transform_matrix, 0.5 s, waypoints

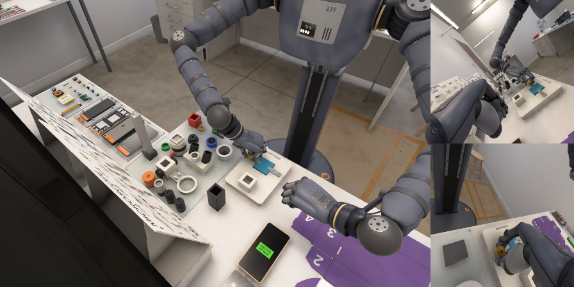R 435 -33 40, 0 0 -100, -56 83 0, 16, tips 12 30 124, 24 60 125, 10 62 126, -10 42 57, -22 41 51. L 570 166 147, -11 -49 -87, 18 85 -50, 0, tips 21 -44 80, 18 -47 124, 6 -44 74, -10 -40 66, -22 -39 60. Base. Camera 942 232 754, -50 -42 -75, -59 80 -5
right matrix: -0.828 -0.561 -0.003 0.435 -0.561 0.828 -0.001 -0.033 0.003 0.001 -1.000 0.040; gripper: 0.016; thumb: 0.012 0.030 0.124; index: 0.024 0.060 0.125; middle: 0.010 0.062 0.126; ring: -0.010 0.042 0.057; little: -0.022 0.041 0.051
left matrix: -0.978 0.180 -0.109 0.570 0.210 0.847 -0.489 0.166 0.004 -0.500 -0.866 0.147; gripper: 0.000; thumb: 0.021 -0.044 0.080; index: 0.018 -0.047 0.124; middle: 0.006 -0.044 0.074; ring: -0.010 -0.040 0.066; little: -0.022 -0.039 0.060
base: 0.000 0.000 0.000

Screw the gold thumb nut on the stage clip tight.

right matrix: -0.905 -0.426 -0.003 0.436 -0.426 0.905 0.004 -0.034 0.001 0.005 -1.000 0.040; gripper: 0.000; thumb: 0.021 0.069 0.105; index: 0.020 0.041 0.117; middle: 0.005 0.041 0.115; ring: -0.011 0.042 0.057; little: -0.021 0.041 0.051
left matrix: -0.978 0.180 -0.109 0.571 0.210 0.847 -0.489 0.167 0.004 -0.501 -0.866 0.146; thumb: 0.022 -0.045 0.081; index: 0.017 -0.048 0.125; middle: 0.006 -0.043 0.074
